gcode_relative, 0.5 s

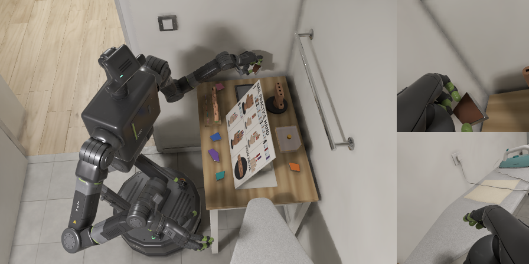R 447 -283 294, 56 64 -52, 78 -62 8, 96, tips 15 -12 123, 21 106 124, 4 106 125, -13 107 122, -28 104 102. L 342 649 146, 31 31 -90, -47 -77 -43, 25, tips 17 -20 107, 16 -74 108, 7 -45 63, -10 -43 56, -22 -42 51. Base. Camera 671 -684 1525, -26 51 -82, 92 40 -5

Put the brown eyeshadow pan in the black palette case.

T1 G91 G1 X0.1 Y-0.1 Z-0.1
T2 G91 G1 X-16.7 Y-13.4 Z-4.3 A-14.3 B7.2 C10.1 S9.4
